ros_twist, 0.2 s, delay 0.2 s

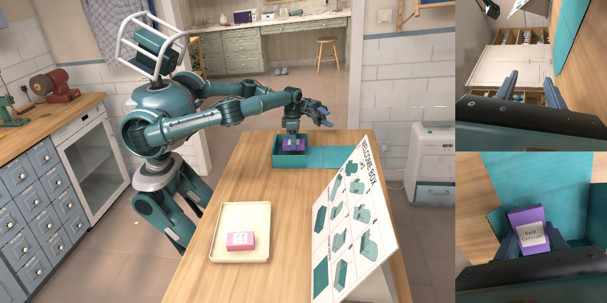R 529 88 928, -1 0 -100, 1 -100 0, 54. L 665 226 966, 50 -86 7, 25 7 -97, 50. Base. Camera 658 -1138 1607, -29 83 -49, 96 25 -15

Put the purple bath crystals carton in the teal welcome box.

right_twist: {linear: {x: -0.003, y: -0.002, z: -0.023}, angular: {x: 0.00, y: 0.01, z: 0.00}}
right_gripper: {position: 0.069}
left_twist: {linear: {x: 0.000, y: 0.000, z: 0.000}, angular: {x: 0.00, y: 0.00, z: 0.00}}
left_gripper: {position: 0.050}
cmd_vel: {linear: {x: 0.000, y: 0.000}, angular: {z: 0.00}}
